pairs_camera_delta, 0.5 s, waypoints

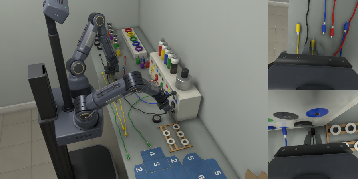R 234 147 1748, 43 60 67, 28 62 -74, 12. L -185 -119 2114, -13 38 92, 96 -17 21, 21. Base. Camera 1301, 0 -76 -65

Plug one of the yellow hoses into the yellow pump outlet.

R: position x=+24 y=-5 z=+4 rotation rx=+0.7 ry=+1.4 rz=-1.6 grip=-12 | L: position x=-1 y=+8 z=+7 rotation rx=-0.1 ry=-0.2 rz=-0.2 grip=-21 | base forward=+0 left=+0 turn_left=+0.0
